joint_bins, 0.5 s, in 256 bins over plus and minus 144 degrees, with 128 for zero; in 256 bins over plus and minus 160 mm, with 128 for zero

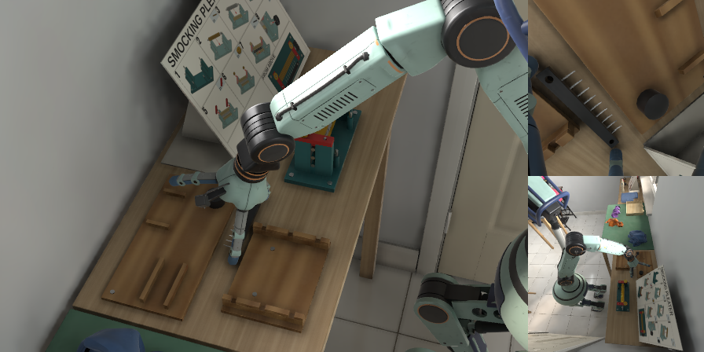R joints -19 16 101 -22 33 98, 542 141 20, 35 -3 -94, 42 -89 19, 142, tips 0 -91 142, 97 56 128, -76 44 144. Torso joints 81. Base. Camera 171 927 1051, 24 -64 -73, -95 -31 -4

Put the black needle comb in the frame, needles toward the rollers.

127 126 133 118 122 139 255 128 128 128 128 128 128 127 128 128 128 128 128 128
